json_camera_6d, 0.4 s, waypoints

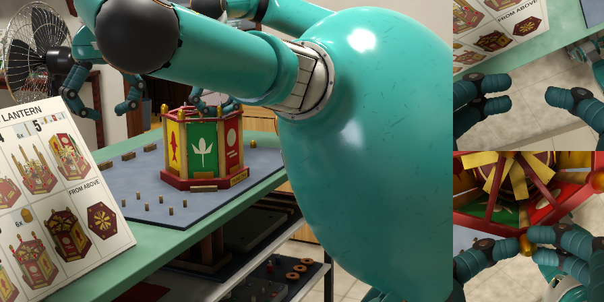R -14 -80 1351, 10 95 29, 91 -21 35, 7, tips 0 -16 129, 12 7 131, -12 10 131. L -192 -54 993, 3 97 25, 85 -16 50, 29, tips 0 24 130, 12 -23 131, -12 -23 131. Base. Camera 445, -4 -97 -26
{"right": {"position": [-0.014, -0.080, 1.351], "rotation": [-0.394, -0.228, 0.890, 0.913, -0.206, 0.352], "gripper": 0.007, "thumb": [0.000, -0.016, 0.129], "index": [0.012, 0.007, 0.131], "middle": [-0.012, 0.010, 0.131]}, "left": {"position": [-0.192, -0.054, 0.993], "rotation": [-0.527, -0.198, 0.826, 0.849, -0.160, 0.504], "gripper": 0.029, "thumb": [0.000, 0.024, 0.130], "index": [0.012, -0.023, 0.131], "middle": [-0.012, -0.023, 0.131]}, "base": [0.000, 0.000, 0.000]}

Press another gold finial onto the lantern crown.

{"right": {"position": [-0.013, -0.078, 1.352], "rotation": [-0.387, -0.228, 0.893, 0.915, -0.210, 0.343], "gripper": 0.000, "thumb": [0.000, -0.013, 0.128], "index": [0.012, 0.004, 0.130], "middle": [-0.012, 0.008, 0.130]}, "left": {"position": [-0.192, -0.054, 0.994], "rotation": [-0.527, -0.198, 0.826, 0.849, -0.160, 0.504], "gripper": 0.029, "thumb": [0.000, 0.024, 0.130], "index": [0.012, -0.023, 0.131], "middle": [-0.012, -0.023, 0.131]}, "base": [0.000, 0.000, 0.000]}
